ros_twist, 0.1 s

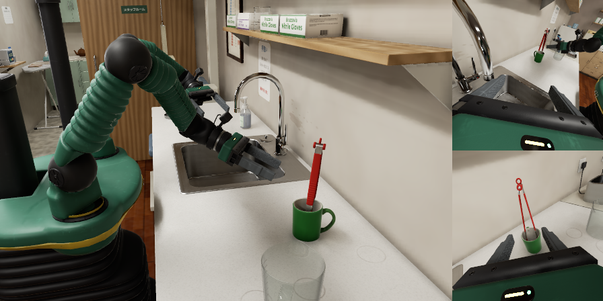R 565 -198 1099, 78 -46 -42, -51 -86 0, 70. L 497 321 1136, 38 -83 -40, -91 -42 1, 110. Base. Camera 273 -1043 1499, 18 92 -36, 98 -20 -3

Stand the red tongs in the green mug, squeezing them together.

right_twist: {linear: {x: -0.134, y: 0.075, z: 0.078}, angular: {x: 0.00, y: 0.00, z: 0.00}}
right_gripper: {position: 0.070}
left_twist: {linear: {x: 0.000, y: 0.000, z: 0.000}, angular: {x: 0.00, y: 0.00, z: 0.00}}
left_gripper: {position: 0.110}
cmd_vel: {linear: {x: 0.000, y: 0.000}, angular: {z: 0.00}}
